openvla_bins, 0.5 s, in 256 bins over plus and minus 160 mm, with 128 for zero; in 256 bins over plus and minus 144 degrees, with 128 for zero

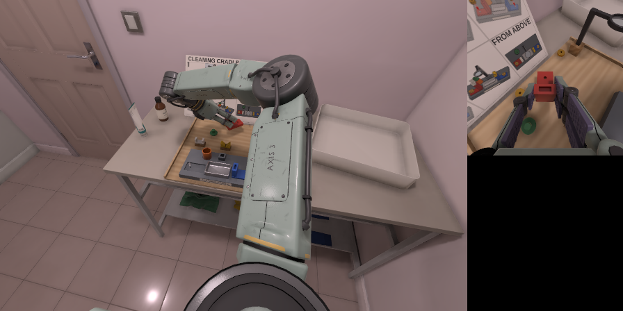R -21 -141 773, 62 22 75, 48 65 -59, 31. Camera 569, 0 -67 -74

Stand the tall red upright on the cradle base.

115 137 98 128 111 110 46
